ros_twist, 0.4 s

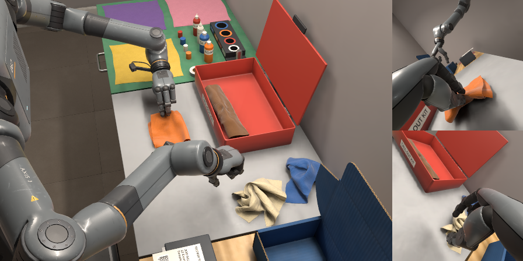R 557 -230 120, 8 4 -100, 88 46 9, 20, tips 17 21 124, 26 72 125, 6 44 75, -13 40 67. L 480 120 47, -2 -58 -81, 3 81 -58, 0, tips 16 -36 124, 24 -51 125, 6 -50 124, -14 -43 56. Base. Camera 300 -844 971, 20 67 -72, 96 -28 1

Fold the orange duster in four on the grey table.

right_twist: {linear: {x: 0.000, y: 0.000, z: 0.000}, angular: {x: 0.00, y: 0.00, z: 0.00}}
right_gripper: {position: 0.020}
right_thumb: {thumb_x: 0.000, thumb_y: 0.000, thumb_z: 0.000}
right_index: {index_x: 0.000, index_y: 0.000, index_z: 0.000}
right_middle: {middle_x: 0.000, middle_y: 0.000, middle_z: 0.000}
right_ring: {ring_x: 0.000, ring_y: 0.000, ring_z: 0.000}
left_twist: {linear: {x: 0.003, y: 0.092, z: -0.032}, angular: {x: -0.15, y: 0.02, z: -0.02}}
left_gripper: {position: 0.000}
left_thumb: {thumb_x: 0.000, thumb_y: 0.000, thumb_z: 0.000}
left_index: {index_x: 0.000, index_y: 0.000, index_z: 0.000}
left_middle: {middle_x: 0.000, middle_y: 0.000, middle_z: 0.000}
left_ring: {ring_x: 0.000, ring_y: 0.000, ring_z: 0.000}
cmd_vel: {linear: {x: 0.000, y: 0.000}, angular: {z: 0.000}}
